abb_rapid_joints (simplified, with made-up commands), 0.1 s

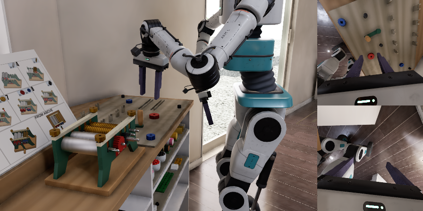R joints 55 57 -124 104 -111 40 -129, 163 -278 616, -30 14 -94, 4 -99 -16, 128. L joints 36 38 -41 117 59 -101 122, 415 155 877, 9 -21 -97, 92 -36 16, 54. Torso joints 388. Base. Camera 215 1255 1175, 14 -94 -30, -99 -14 -2
T_ROB_R: MoveAbsJ [54.8,57.1,-124.3,103.9,-111.4,39.7,-128.7], v10, fine, tool0;
T_ROB_R: g_MoveTo 128.0;
T_ROB_L: MoveAbsJ [36.4,38.2,-40.5,117.0,59.4,-100.8,122.2], v10, fine, tool0;
T_ROB_L: g_MoveTo 54.3;
Set_torso [387.8];
Set_base [0.0,0.0,0.0];

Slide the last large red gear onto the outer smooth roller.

T_ROB_R: MoveAbsJ [54.7,57.1,-124.3,103.8,-111.4,39.6,-128.7], v10, fine, tool0;
T_ROB_L: MoveAbsJ [42.5,29.9,-53.7,110.5,52.9,-103.6,130.1], v600, fine, tool0;
